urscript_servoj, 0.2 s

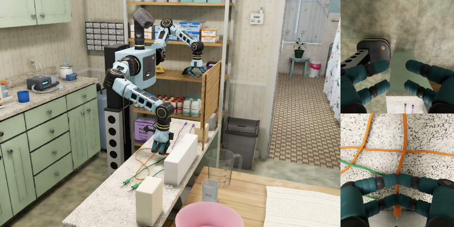R joints 96 79 -117 74 -84 77 82, 408 -563 890, -11 0 -99, -3 100 0, 0, tips 19 -5 108, 19 6 108, -19 6 108, -19 -6 108. L joints 11 131 -12 133 -58 65 27, 328 338 1056, 0 0 -100, 100 0 0, 22, tips 19 19 109, 19 -19 109, -19 -19 109, -19 19 109. Torso joints 725. Base. Camera 905 -1812 1563, -32 89 -33, 94 34 1
servoj([1.6777, 1.3762, -2.0403, 1.2865, -1.4617, 1.3353, 1.4267]) # right
rq_move(255) # right
set_thumb([0.019, -0.005, 0.108]) # right
set_index([0.019, 0.006, 0.108]) # right
set_middle([-0.019, 0.006, 0.108]) # right
set_ring([-0.019, -0.006, 0.108]) # right
servoj([0.1927, 2.2798, -0.2152, 2.3254, -1.0049, 1.1383, 0.4725]) # left
rq_move(205) # left
set_thumb([0.019, 0.019, 0.109]) # left
set_index([0.019, -0.019, 0.109]) # left
set_middle([-0.019, -0.019, 0.109]) # left
set_ring([-0.019, 0.019, 0.109]) # left
set_torso([0.725])
set_base([0.000, 0.000, 0.0000])

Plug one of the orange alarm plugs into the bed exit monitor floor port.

servoj([1.6763, 1.3629, -2.0450, 1.2686, -1.4534, 1.3378, 1.4243]) # right
set_thumb([0.019, 0.002, 0.103]) # right
set_index([0.019, -0.004, 0.100]) # right
set_middle([-0.019, -0.003, 0.101]) # right
set_ring([-0.019, 0.003, 0.101]) # right
servoj([0.1901, 2.2792, -0.2147, 2.3247, -1.0059, 1.1372, 0.4729]) # left
rq_move(206) # left
